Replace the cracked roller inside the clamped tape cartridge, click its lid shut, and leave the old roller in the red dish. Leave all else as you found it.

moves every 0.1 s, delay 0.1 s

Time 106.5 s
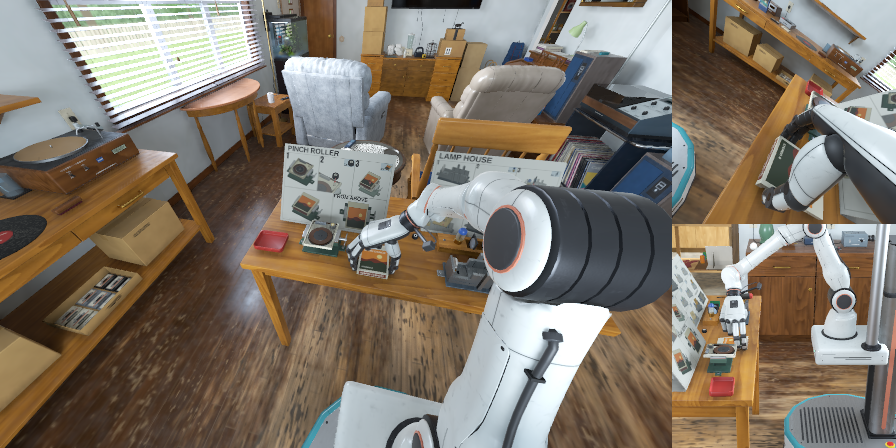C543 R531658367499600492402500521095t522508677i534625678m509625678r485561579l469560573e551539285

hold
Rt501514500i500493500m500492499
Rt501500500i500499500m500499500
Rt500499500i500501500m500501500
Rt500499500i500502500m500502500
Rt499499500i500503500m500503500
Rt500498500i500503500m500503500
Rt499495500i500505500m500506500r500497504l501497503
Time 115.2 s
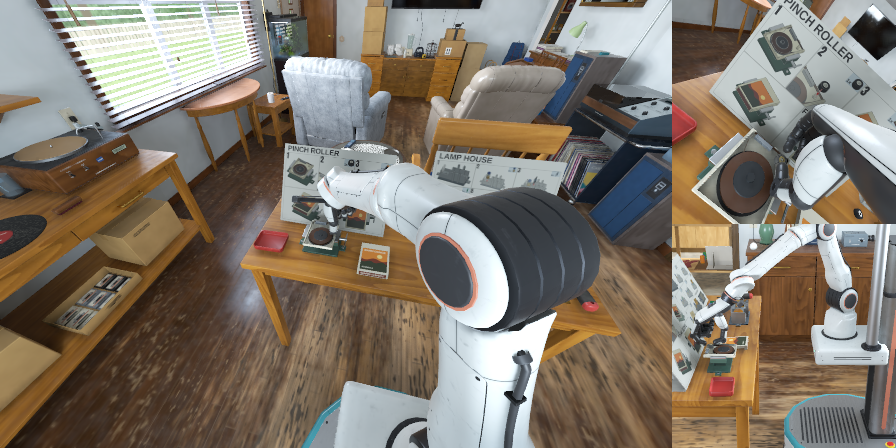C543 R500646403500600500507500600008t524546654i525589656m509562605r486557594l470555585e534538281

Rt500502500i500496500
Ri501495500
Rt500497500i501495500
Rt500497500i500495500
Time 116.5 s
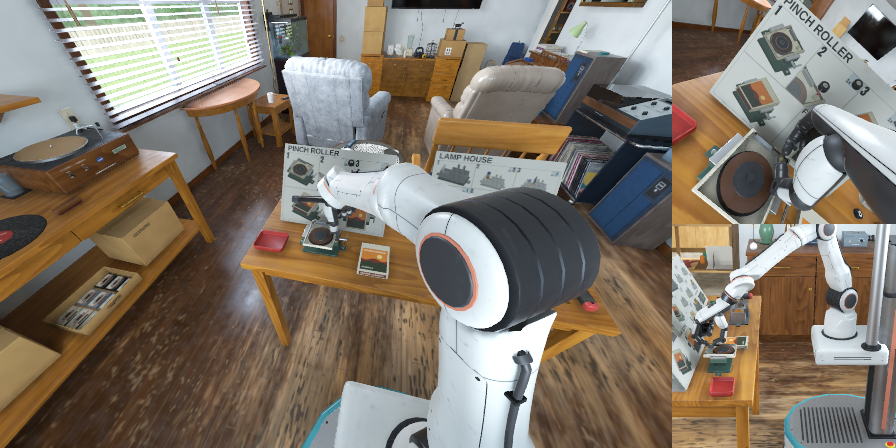C543 R499646403500600500507500600005t524546655i525582657m509561598r486557588l470556579e534538281

Rm500500496r500501496l500501497
hold
R501496499i501494497m500501496r500501496l500501497
R501491499
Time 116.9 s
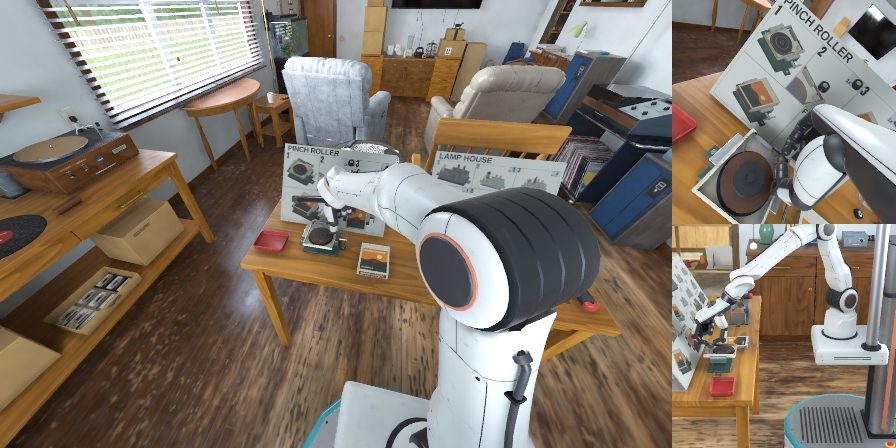C543 R499646403500600500507500600005t524546655i525582657m509561593r486557584l470557575e534538281

R501486499
R501483499m500502498r499502498l500501498
R499478499
R497468499500499500500
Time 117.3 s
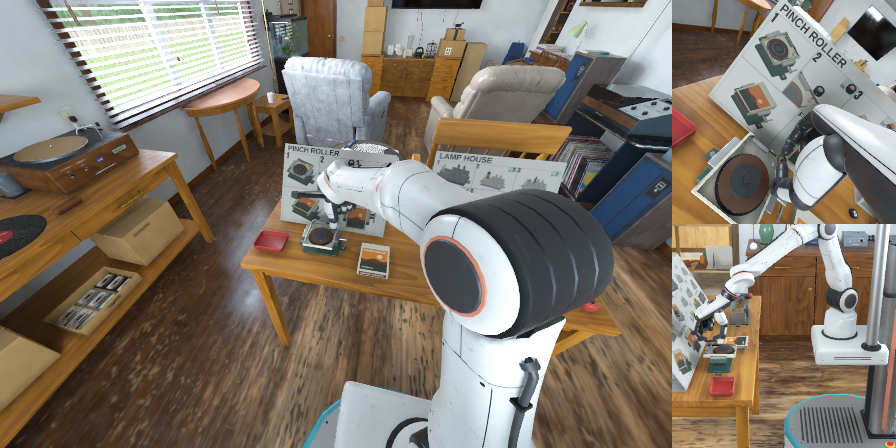C543 R500641403500600500507500600005t524546655i525582657m509563590r486558581l469558573e535538279

R490468498500494499500r500502499
R478478498500488499500
R469489497499484500500
R467496497499482501500
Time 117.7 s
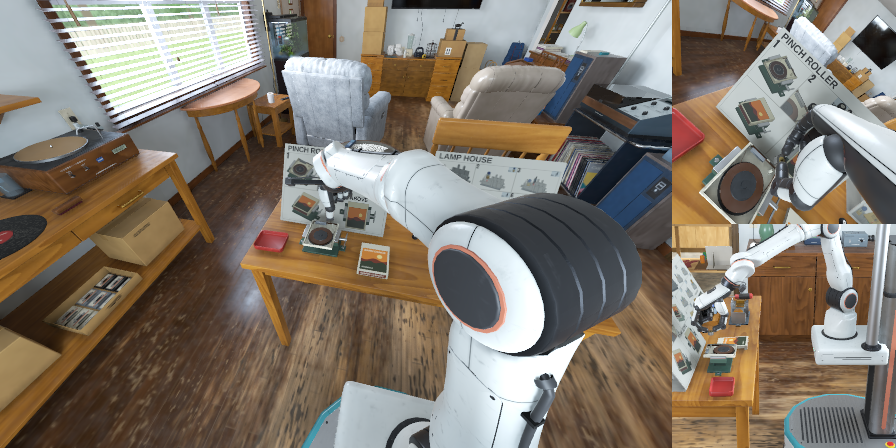C543 R494630403501600501498499600006t524546655i525582657m509564589r486561579l469559572e535537277

R468498497500482501500
R468500497500483501500
R467499497500483501500
R467500497500482501500
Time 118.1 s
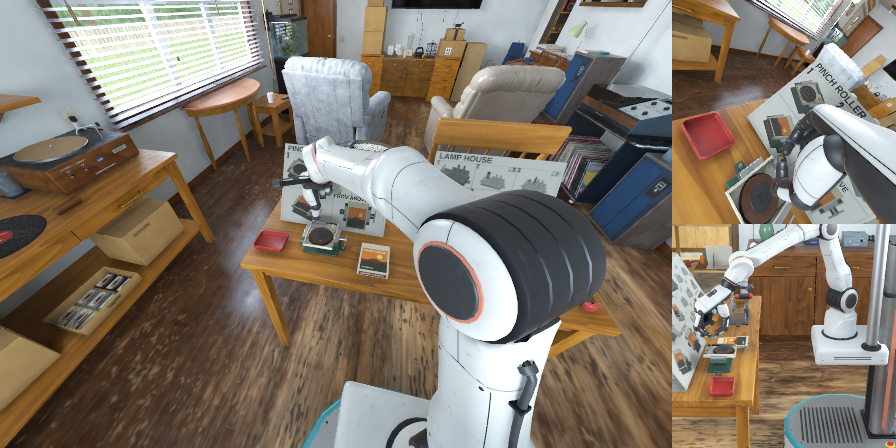C543 R480629402501600500472500596006t524546655i525582657m509564589r486561579l469559572e533538279

R467500497500482501500
R467499497500482502500
R467500497500483502500
R467500497500483502500
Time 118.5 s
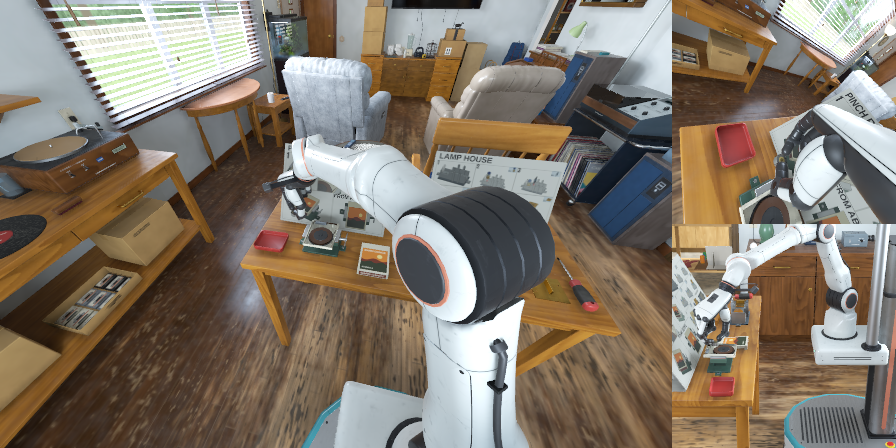C543 R465629401502600500447501585006t524546655i525582657m509564589r486561579l469559572e529541284

R465505496500483501500
R465513496500483501500
R468526497499486501500
R475537498499491502500
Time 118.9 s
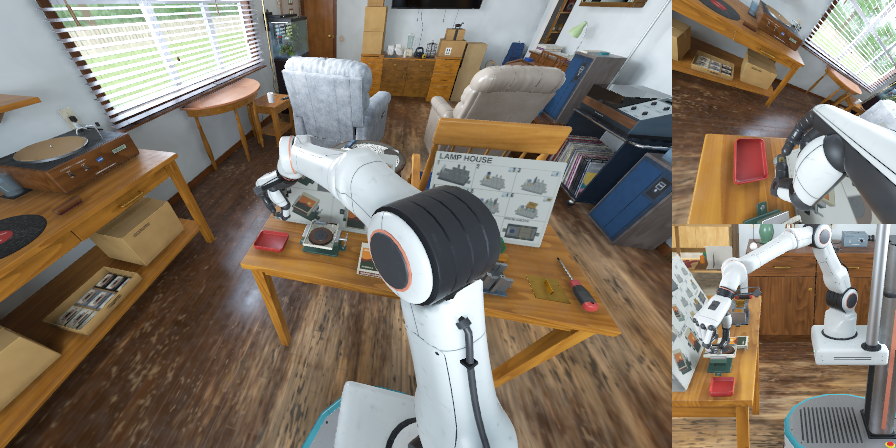C543 R450631400502600500427501568006t524546655i525582657m509564589r486561579l469559572e524545291

R483540498500496502500
R490534498
R495522498
R499511499
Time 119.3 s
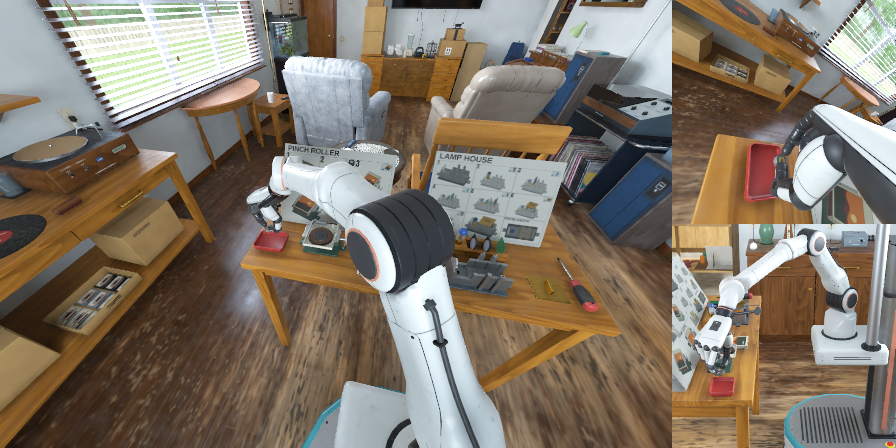C543 R441647399501600499421501562006t524546655i525582657m509564589r486561579l469559572e519551297

hold
hold
R501498499
hold
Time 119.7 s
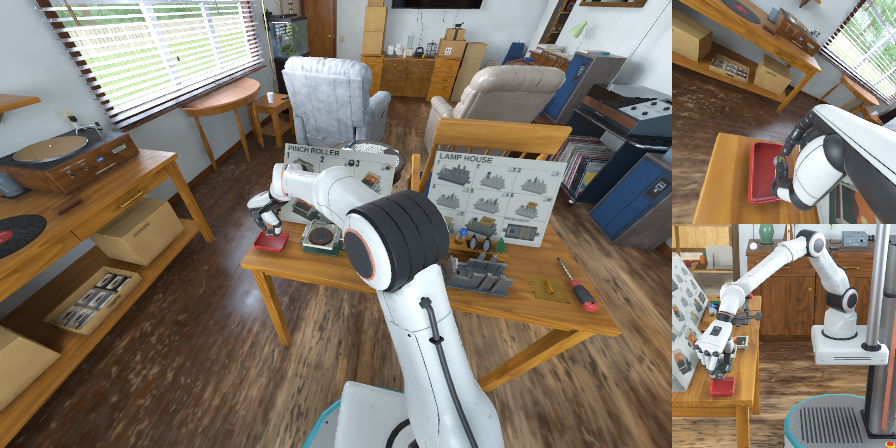C543 R441650399500600500421500562006t524546655i525582657m509564589r486561579l469559572e518551298

hold
hold
R503508499
R505516498
R504519498
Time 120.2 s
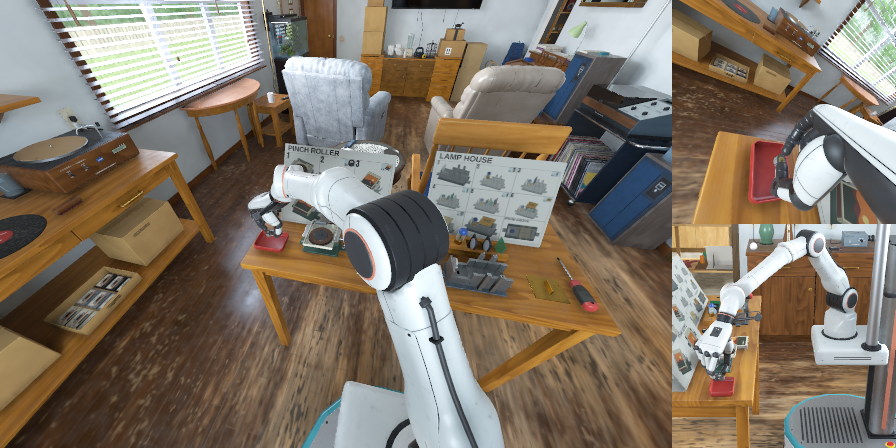C543 R441652399500600500422500562006t524546655i525582657m509564589r486561579l469559572e518551298

R502516499
R501515499
R501513499501499500500
R501507499
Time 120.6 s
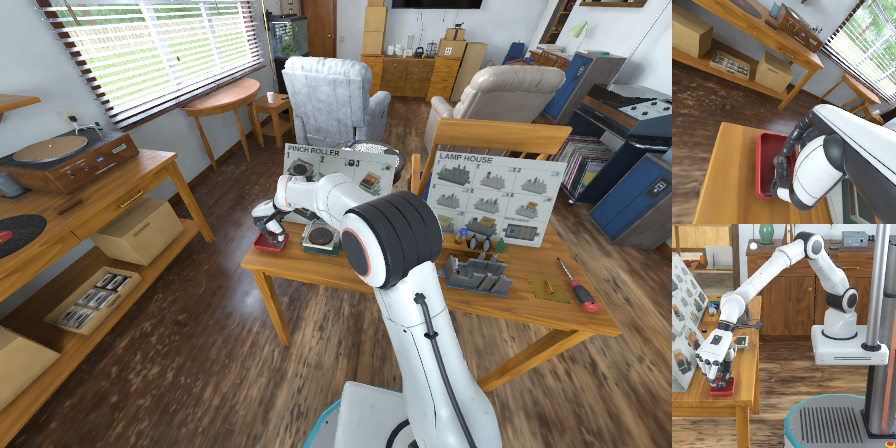C543 R442659399500600500422500562006t524546655i525582657m509564589r486561579l469559572e517553300

R501501499
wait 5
R500498499
hold
hold
R500499499
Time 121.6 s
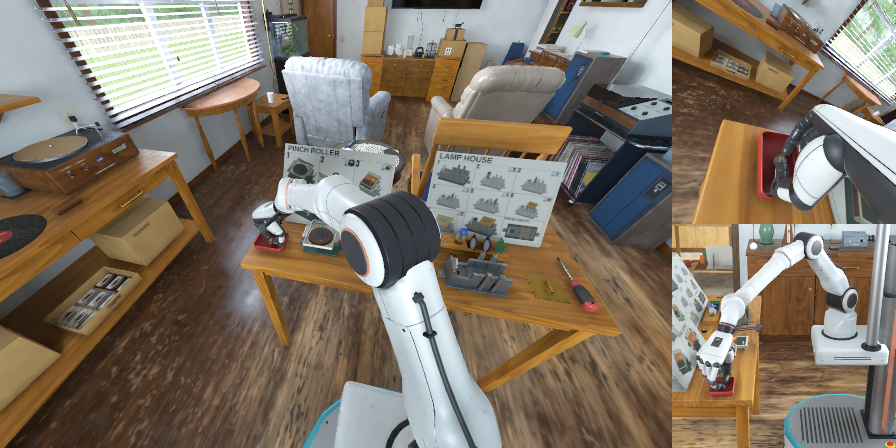C543 R442661399500600500421500561006t524546655i525582657m509564589r486561579l469559572e517553300

hold
Rt500505498i501495498
Rt500502499i500498499
Rt500499500i500501500
Rt500498500i500502500
Rt500497500i500503500
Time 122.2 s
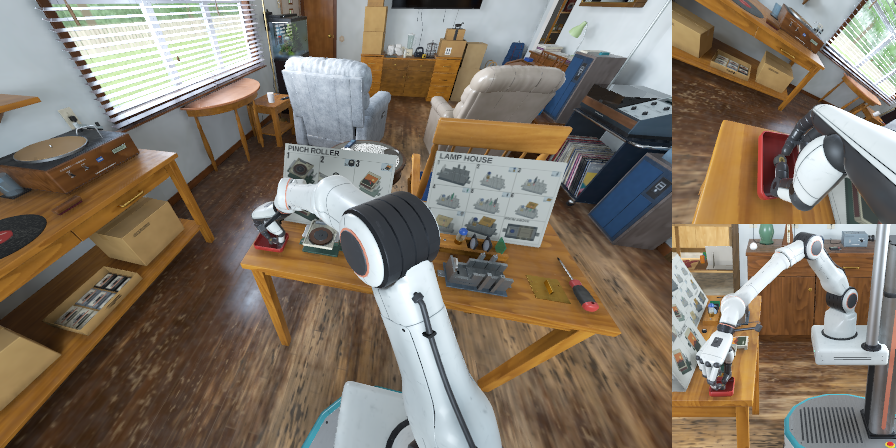C543 R442661399500600500421500561006t524546655i525583657m509564589r486561579l469559572e517554300

Rt500495500i499507500m500499505r500498503l501498503
Rt500497500m500499508r500498505l500498504
Rt500499500m500499508r500495507l501497508
Rt500501500m500500509r500498508l500499506
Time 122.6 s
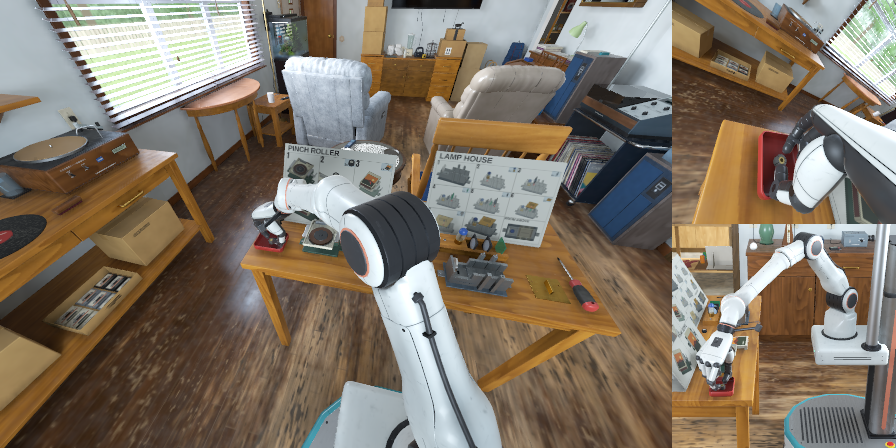C543 R442661399500600500421500561012t524542655i525588657m509563592r486560581l469558573e517554300

Rm500499508r500500506l501499504
Rm500500503r500501505l501500502
Rm499500503r500500503l501500502
Rr500500503l500500502
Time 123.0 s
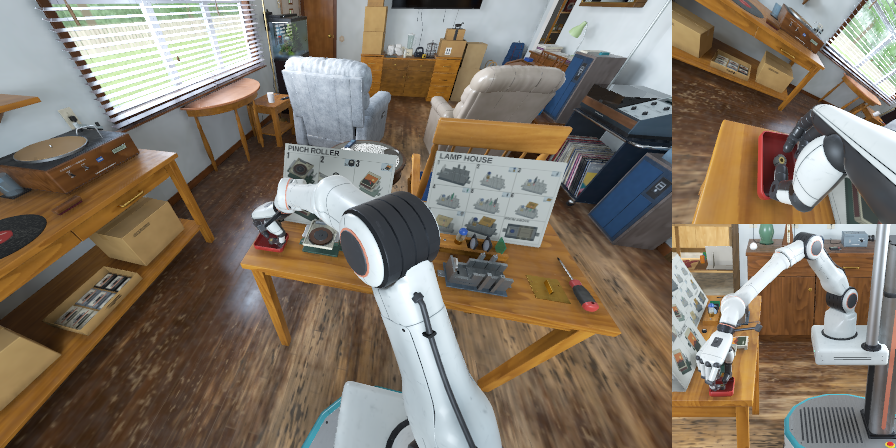C543 R442661399500600500421500561013t524542655i524590657m509562603r486558590l470556581e517554300

Rr500500503l500500503
hold
R501497499m500500501
R501488498
R501477499
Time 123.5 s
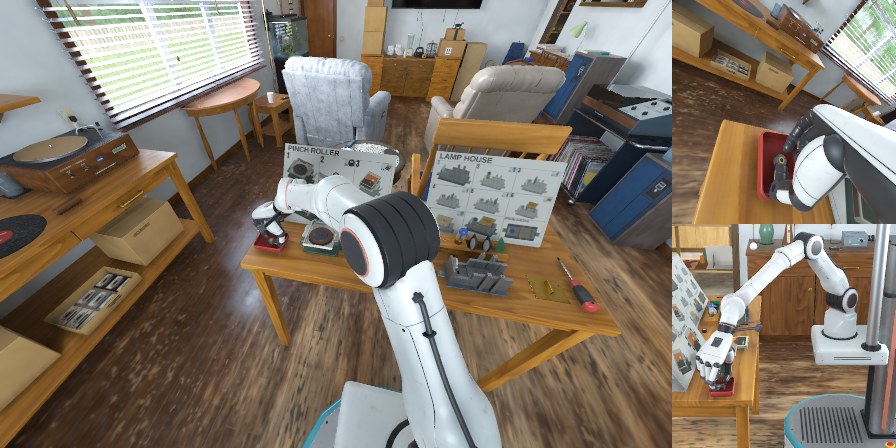C543 R442661399500600500421500561013t524543655i525591657m508562605r486557594l469556584e517554300

R500468499
R500465499
R501457499
R506451499499501500500
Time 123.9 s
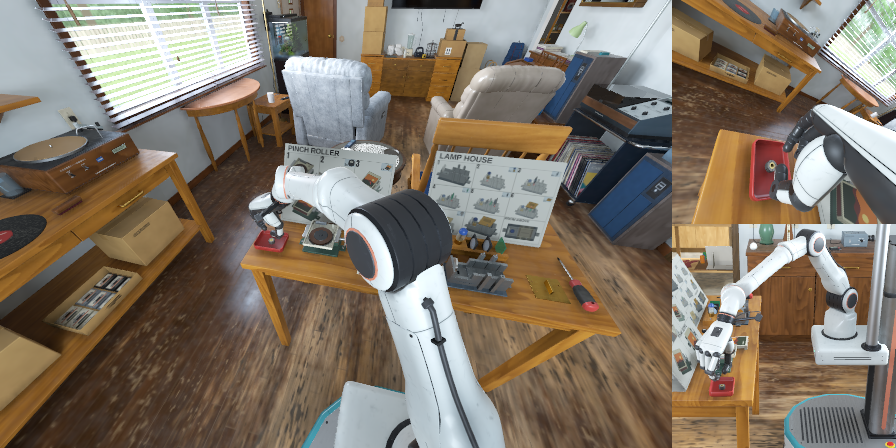C543 R442649399500600501421500561012t524543655i525591657m509562605r486557594l470556584e519550297

R519454497499504500500
R533464496500506500500
R545479495500508500500
R552492495499509500500
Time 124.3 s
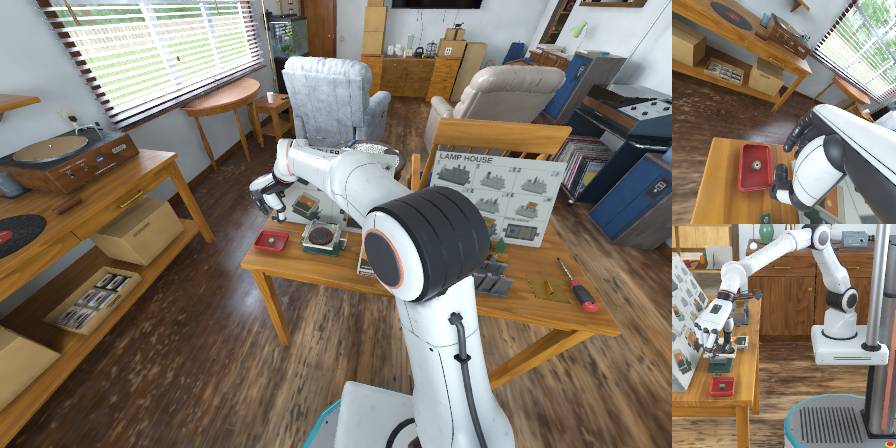C543 R449631398500600501424499565012t524543655i525591657m509562605r486557594l470556584e524544290

R554499495499509499500
R555500495500510499500
R555500494499510499500
R555500494499510499500
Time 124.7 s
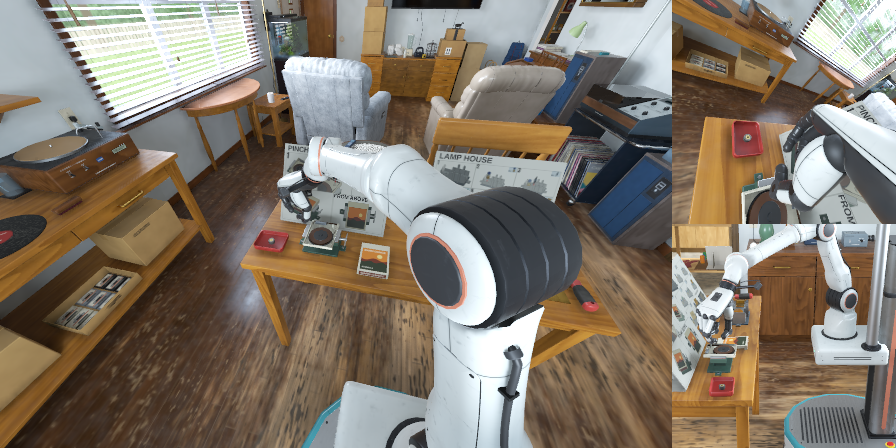C543 R471629397499600501434499575012t524543655i525591657m509562605r486557594l470556584e533538281

R555500495499510499500
R555500494500509498500
R555500494500509498500
R554500494499510499500
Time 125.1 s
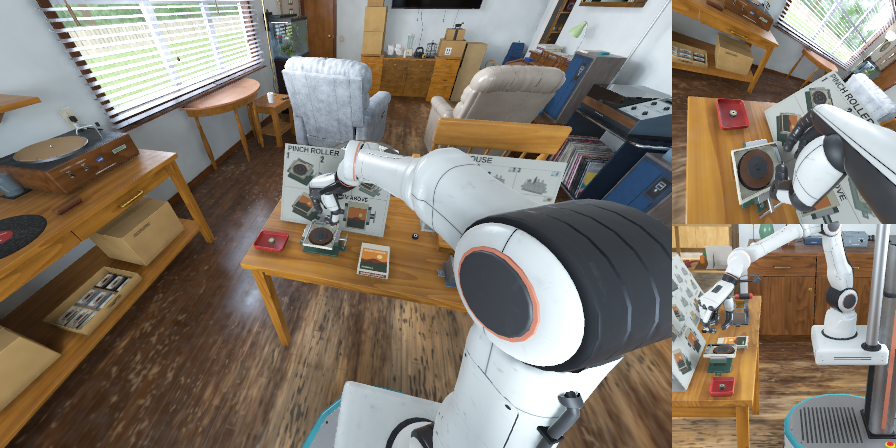C543 R495629394499600501446499584012t524543655i525591657m509562605r486557594l470556584e540535272

R555500495499510499500
R555500495499510499500
R555500495500510498500
R555500494500510498500
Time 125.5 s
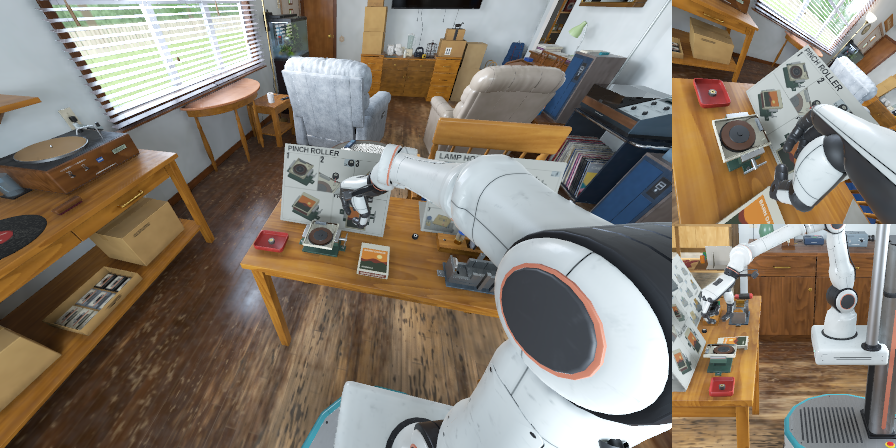C543 R517628392499600500459499591012t524543655i525591657m509562605r486557594l470556584e544533266

R555500494499510499500
R555500495499509499500
R554500495500509498500
R554500494500510498500
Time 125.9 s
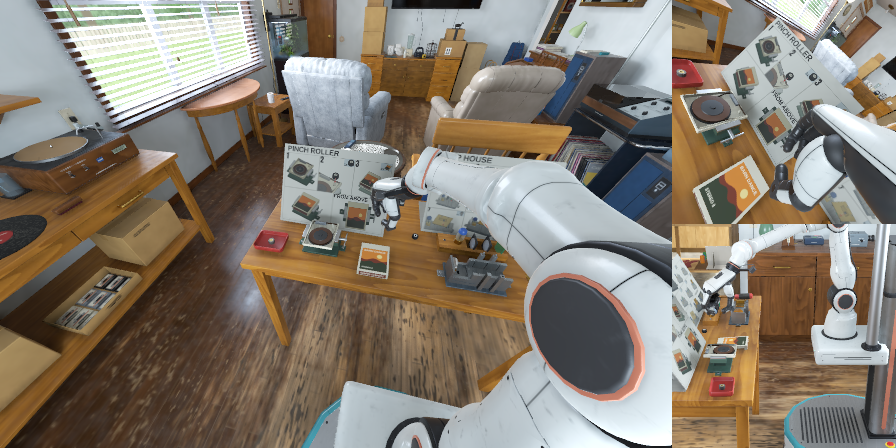C543 R538629390499600500471499596012t524543655i525591657m509562605r486557594l470556584e546533262

R555502495499510499500
R553505500499509499500
R539516514499506499500
R524529527500503498500
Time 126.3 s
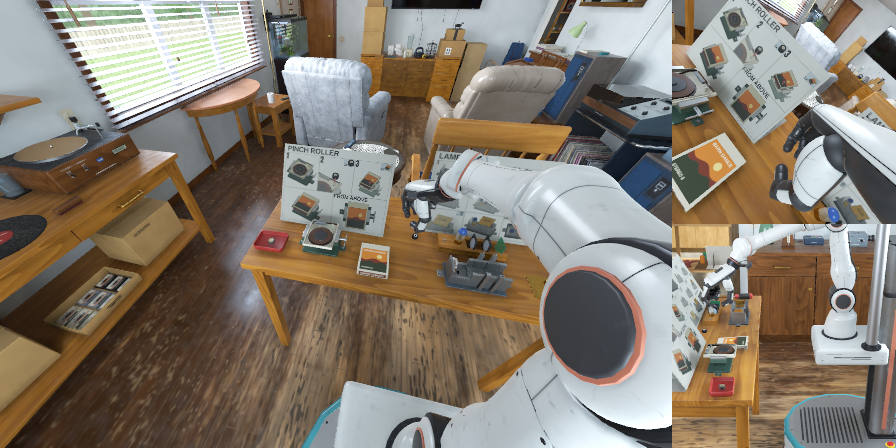C543 R563629389499600500487500599012t524543655i525591657m509562605r486557594l470556584e548533262

R517538532
R515539529
R512534523
R509525516
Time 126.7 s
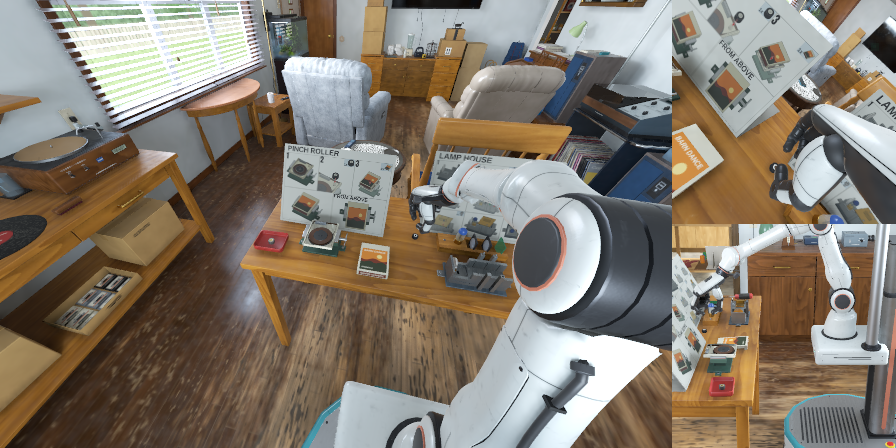C543 R572644401500600499489501599012t524543655i525591657m509562605r486557594l470556584e554537279

R505513509
hold
hold
R500500499
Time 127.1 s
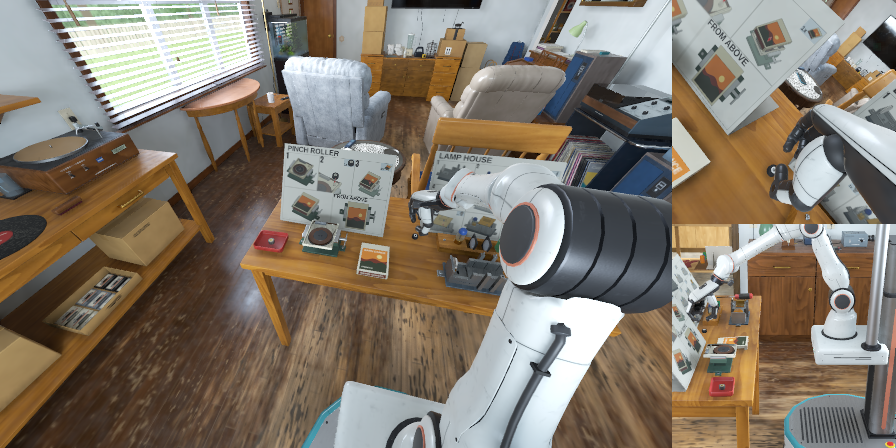C543 R574650406500600499489501599012t524543655i525591657m509562605r486557594l470556584e556540285

hold
hold
hold
R504508498500501501500t500497500i500503500
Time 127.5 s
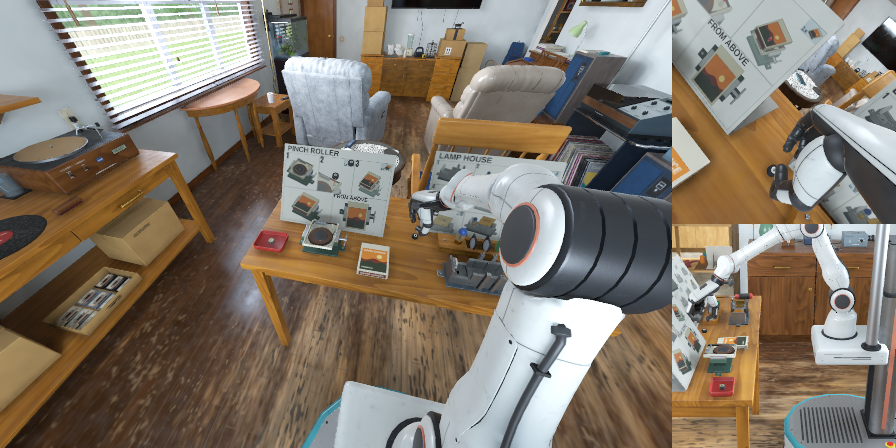C543 R574650406500600500489500599012t524543655i525591657m509562605r486557594l470556584e556540285

R507517497
R507521497i500502499
R504518498
R501516499
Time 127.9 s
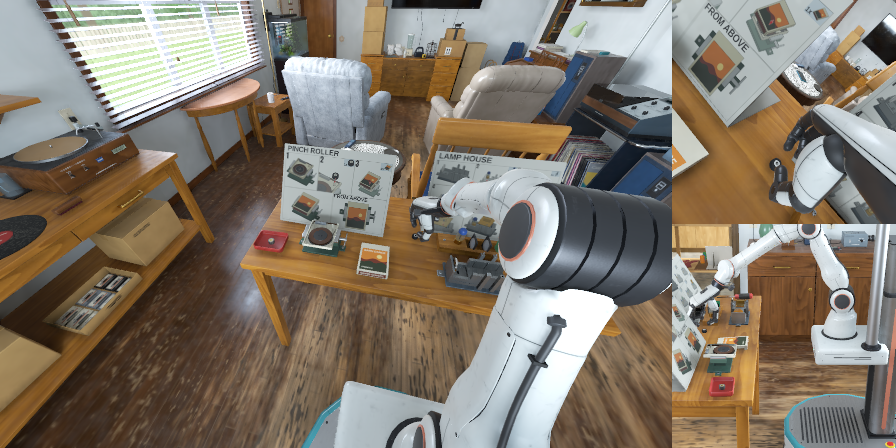C543 R577657405499600500490500599017t524540655i525593657m509562605r486557594l470556584e557541288

R500513499
R500507499
hold
hold
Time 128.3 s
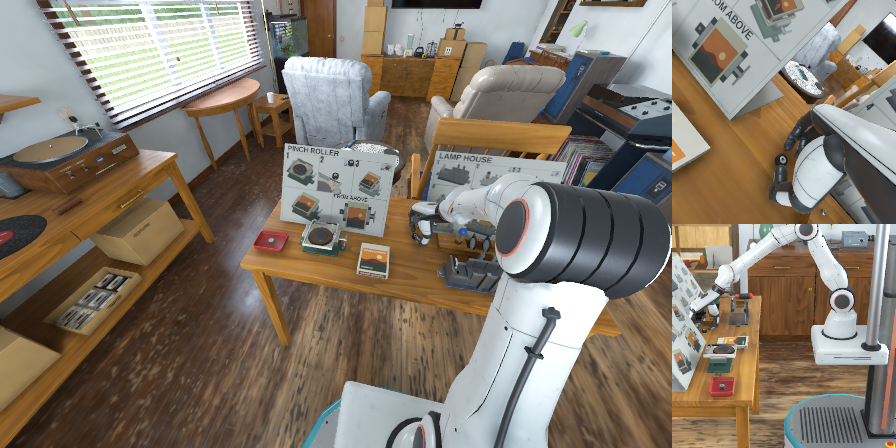C543 R577662405499600500490500599017t524540655i525593656m509562605r486557594l470556584e558543290

hold
hold
Rt500507500i500495500
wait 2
Ri500495500
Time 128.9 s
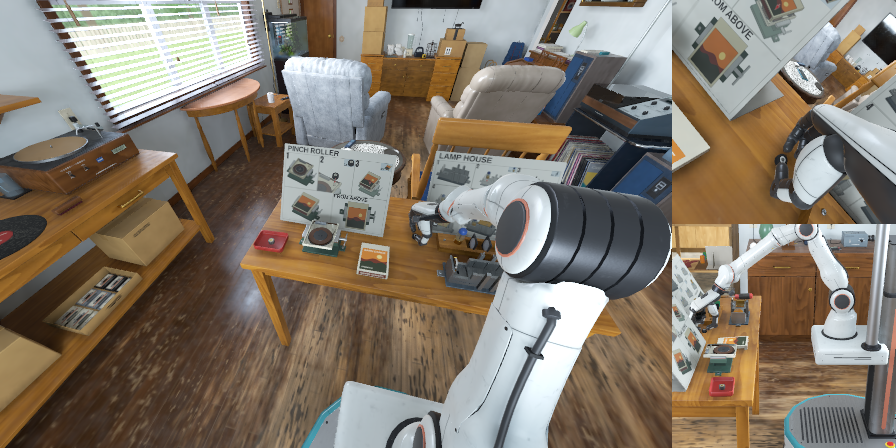C543 R577662405500600500490500599009t524546655i525590656m509562605r486557594l470556584e558543290

hold
Rt500501500i500495500
Rt500502500i500495500
Rt500503500i501495500
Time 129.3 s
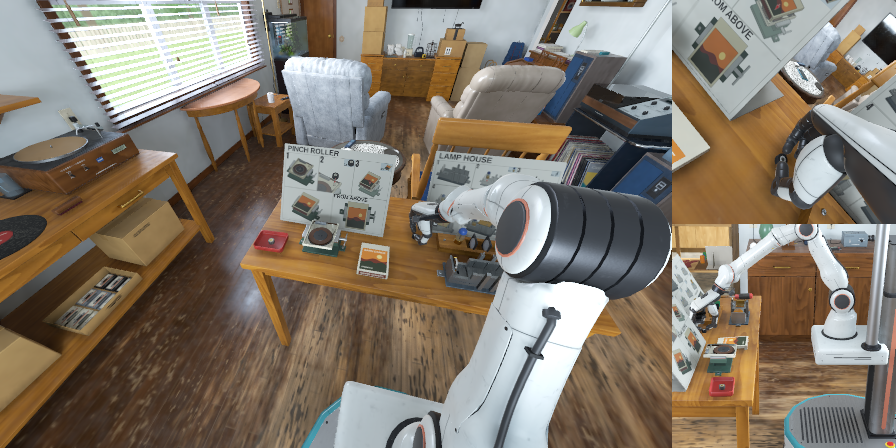C543 R577662405500600500490500599006t524547655i525586657m509562605r486557594l470556584e558543290

Rt500499499i500499499
Rt501502498i501497498m500500499r500500498l501500499
Rt501503498m500500496r500500496l501500497
Rt501504499i501496499m500500495l501500496
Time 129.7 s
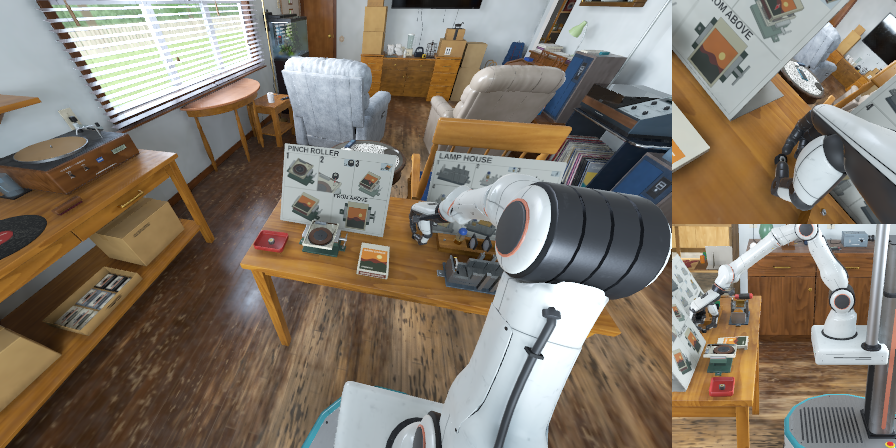C543 R577662405500600500490500599005t524547654i526584656m509562605r486557594l470556584e558543290

Rt500505498m500500495r500500496
Rt500506498i500495498m500500496r499500496l500501496
Rt501507497i501494497m500500496r499500496
Rm500500496r500501496l501501497
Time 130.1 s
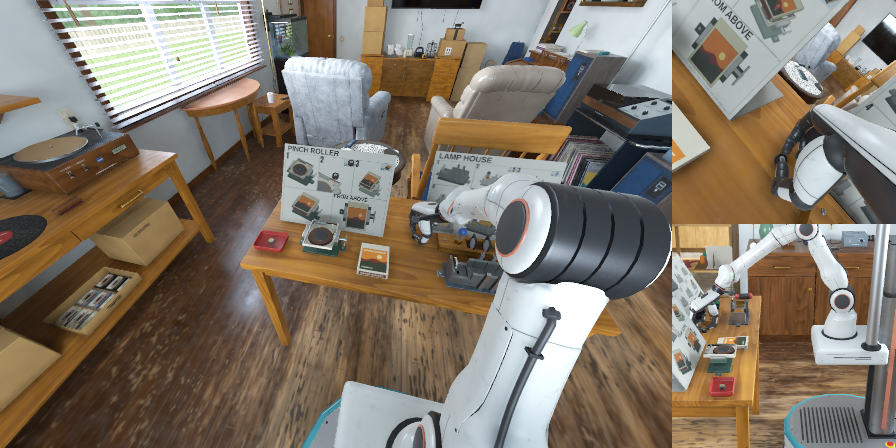C543 R577662405500600500490500599005t524547655i526584657m509562598r486557588l470557579e558543290

Rm500500496r500501496l501501497
Rm500500496r500501496l500501497
Rm500500496r500501496l500501497
R500500499
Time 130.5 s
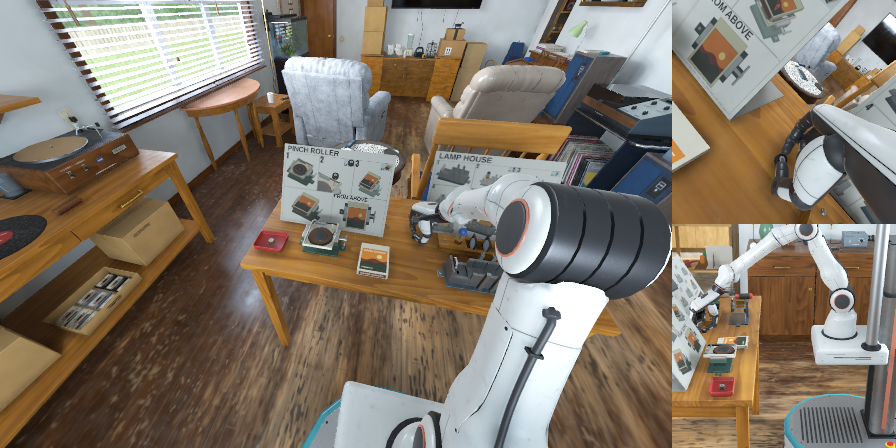C543 R577662405500600500490500599005t524547655i526584657m509562593r486558583l470558575e558543290

Rm500501497r499502497l500501498
hold
hold
R500492499i500494498m500501499r500502499
R499483499
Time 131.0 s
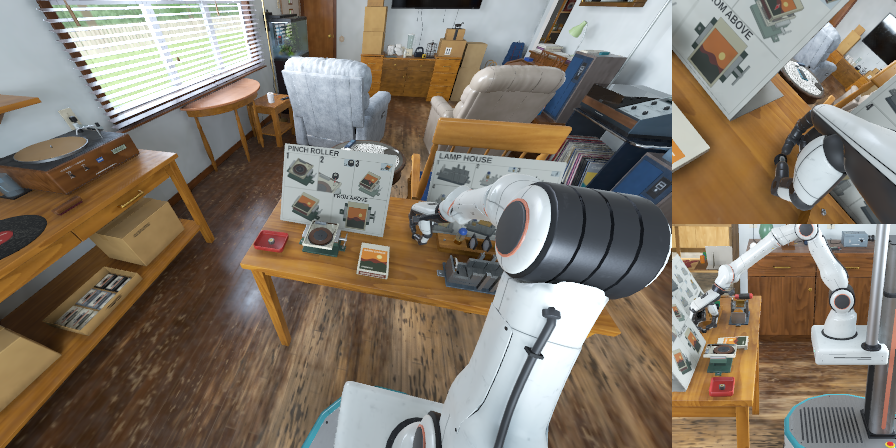C543 R577662405500600500490500599005t524547655i526584657m509563589r485560580l469559572e558543290

R496472499
R492466497
R489461488
R487457477
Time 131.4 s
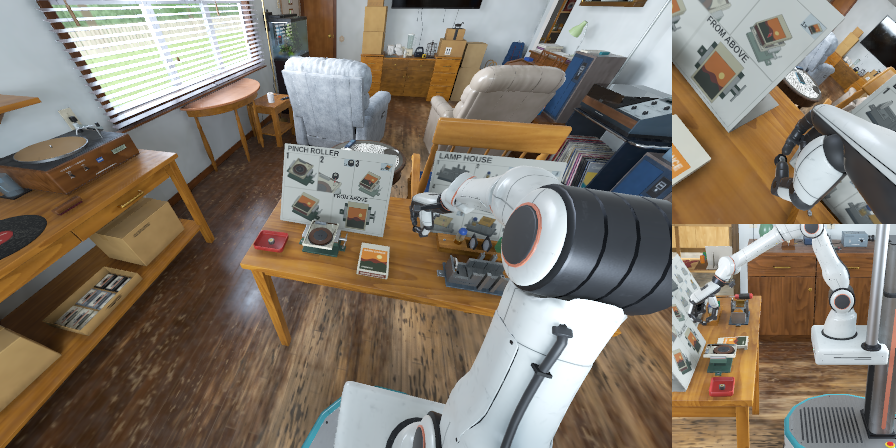C543 R574650404500600500490499600005t524547655i525584657m509564589r486561580l469559572e556540285

R486456469
R485460466
R477470467
R467480470498501500500
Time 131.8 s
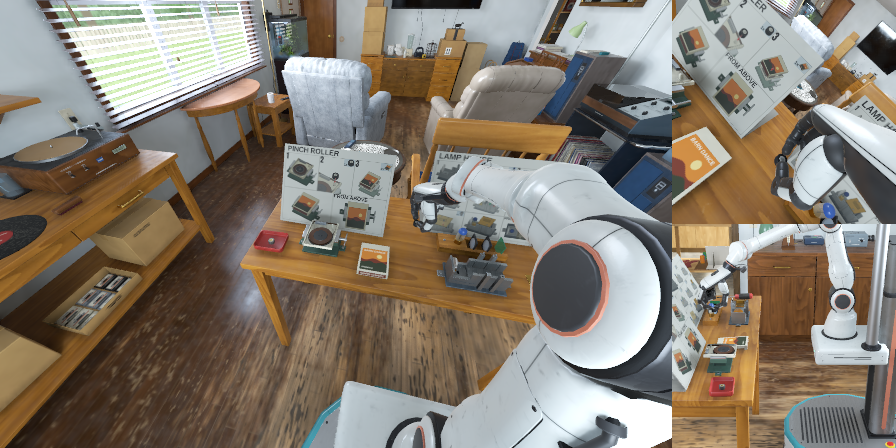C543 R568632392500600502490498600005t524547655i525584657m509564589r486561580l469559572e550534267

R456490476498503500500
R449497481499503501500
R446500486499503501500
R446500490499503500500
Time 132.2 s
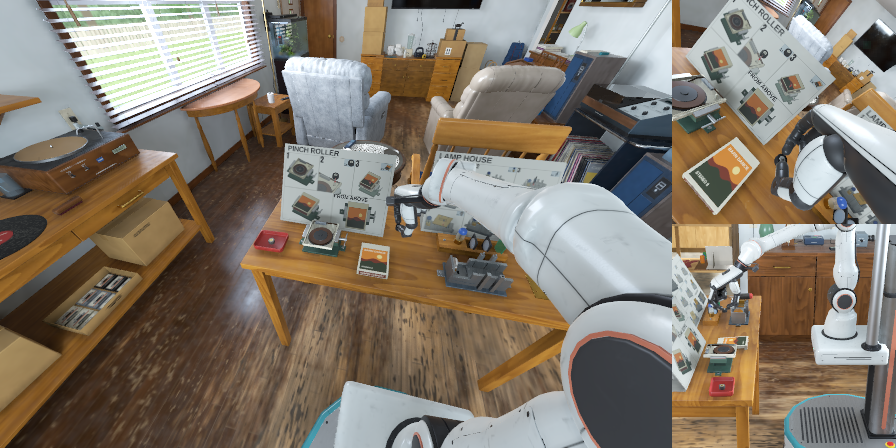C543 R548629382500600501495499600005t524547655i525584657m509564589r486561580l469559572e546532253

R446500498499503500500
R446499507499503501500
R449500518499503502500
R453500525500503501500
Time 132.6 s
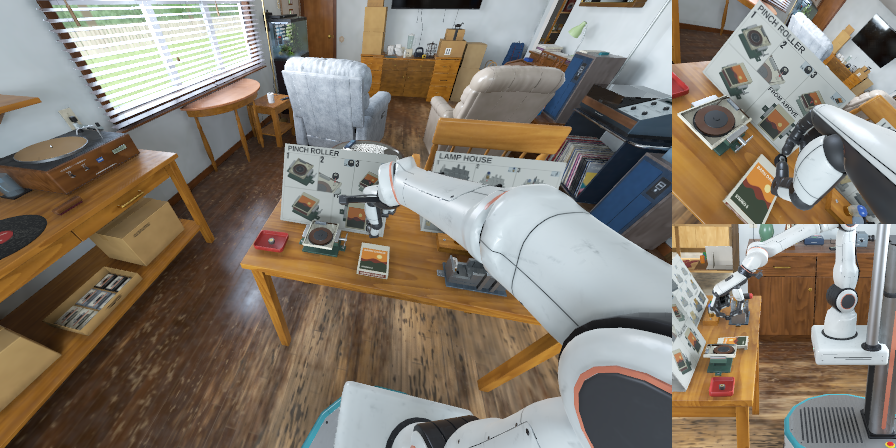C543 R525629383501600500500500600005t524547655i525584657m509564589r486561580l469559572e545532252

R456500531500503501500
R459501534501503501500
R463509533501503501500
R468518528501502501500
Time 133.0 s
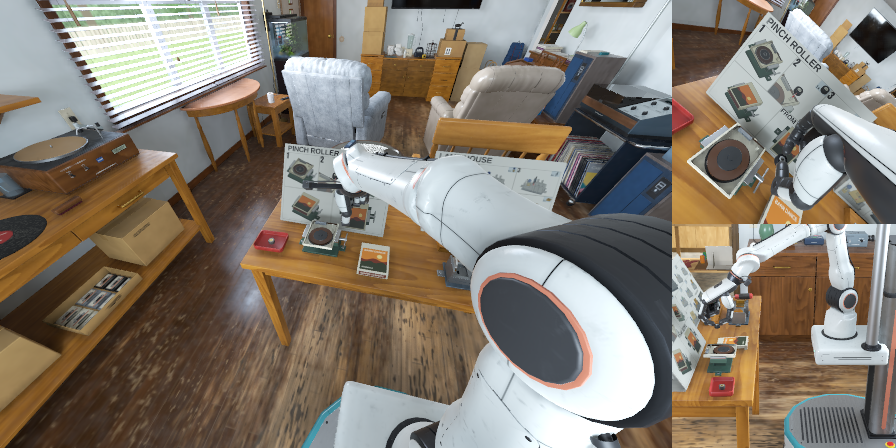C543 R506630397501600499505501600005t524547655i525584657m509564589r486561580l469559572e540534268

R482524517501501501500
R494525506
R500515500
hold
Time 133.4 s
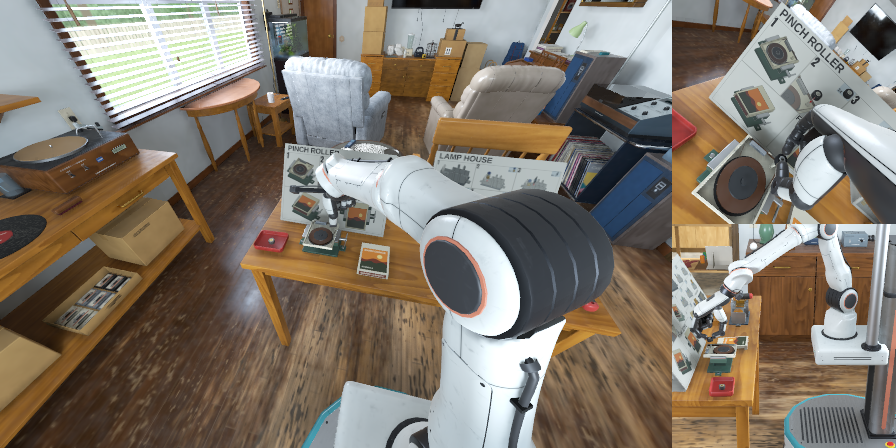C543 R499639403501600499507501600005t524547655i525584657m509564589r486561580l469559572e535538279

R502499499
hold
hold
hold
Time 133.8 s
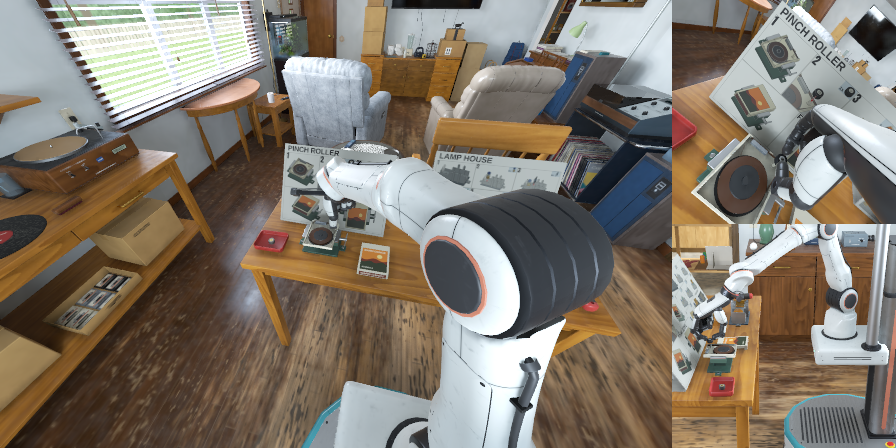C543 R499640404500600500507500600005t524547655i525584657m509564589r486561580l469559572e535538280

hold
hold
R501498499
R502498499
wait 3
R501501498501500501500
